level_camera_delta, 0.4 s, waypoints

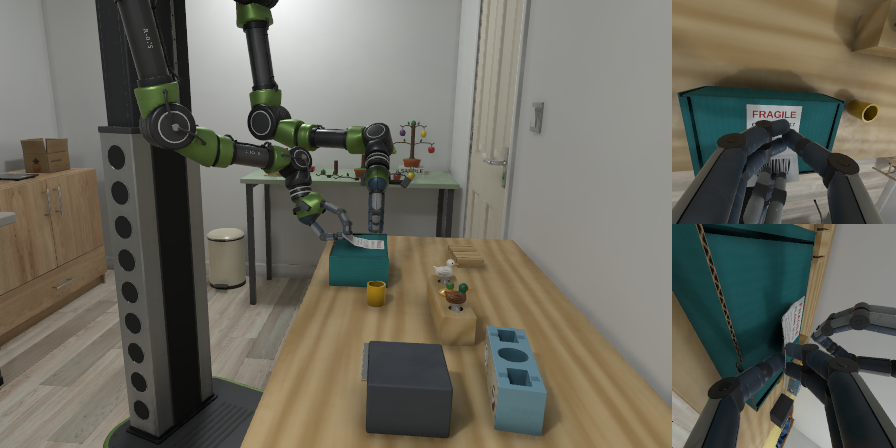R 24 320 1186, 78 48 -41, 56 -83 8, 0, tips 0 -7 144, 12 9 146, -12 6 146. L 104 299 1173, -2 98 -20, -8 -20 -98, 0, tips 0 6 145, 12 -3 146, -12 -3 146. Base. Camera 423, 0 24 97, 100 -1 0

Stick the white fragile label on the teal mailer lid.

R500500500t500503499i500497499m500495498 L500512499500500500500t500498499i500501499m500501499 B500500500
